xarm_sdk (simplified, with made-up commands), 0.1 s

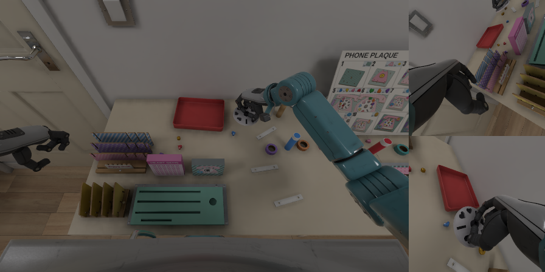R 546 -153 879, 2 -1 -100, 83 56 1, 6, tips 18 32 107, 22 60 109, 6 45 63. L 342 389 953, 0 0 -100, -87 50 0, 17, tips 17 -24 106, 17 -70 108, 6 -44 74. Base. Head 0 57. Camera 125 0 1388, 54 0 -84, 0 -100 0
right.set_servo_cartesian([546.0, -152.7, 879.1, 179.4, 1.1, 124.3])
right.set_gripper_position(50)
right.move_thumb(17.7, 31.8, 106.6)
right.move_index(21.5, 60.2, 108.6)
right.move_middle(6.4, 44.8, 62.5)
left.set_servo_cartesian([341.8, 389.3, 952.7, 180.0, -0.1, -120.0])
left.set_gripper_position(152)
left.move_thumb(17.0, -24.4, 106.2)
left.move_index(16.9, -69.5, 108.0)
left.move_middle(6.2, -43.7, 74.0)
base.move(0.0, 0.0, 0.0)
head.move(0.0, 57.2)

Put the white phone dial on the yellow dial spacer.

right.set_servo_cartesian([515.9, -149.5, 895.1, 179.5, 0.4, 137.8])
right.set_gripper_position(0)
right.move_thumb(19.1, 46.8, 98.6)
right.move_index(21.0, 44.2, 98.3)
right.move_middle(6.4, 44.8, 62.4)
left.set_servo_cartesian([341.9, 389.5, 952.7, 179.9, -0.1, -119.9])
left.set_gripper_position(153)
left.move_thumb(17.1, -24.6, 106.2)
left.move_index(16.5, -70.1, 108.1)
left.move_middle(6.2, -43.7, 74.1)
base.move(-0.1, -0.2, 0.0)
